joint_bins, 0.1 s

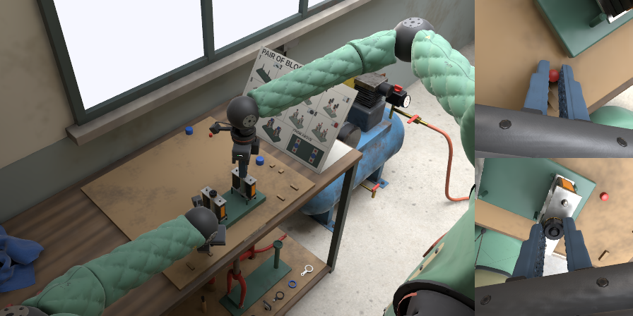R joints 92 44 -105 109 86 -76 32, 729 -169 143, 0 0 -100, 55 -83 0, 21. L joints 86 38 -115 115 -126 46 -136, 688 28 29, 29 -34 -89, -76 -65 0, 12. Torso joints 646. Camera 86 550 1050, 51 -55 -66, -74 -67 -1

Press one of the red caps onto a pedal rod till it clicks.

127 128 129 128 127 127 169 1 128 128 128 128 128 128 128 0 129
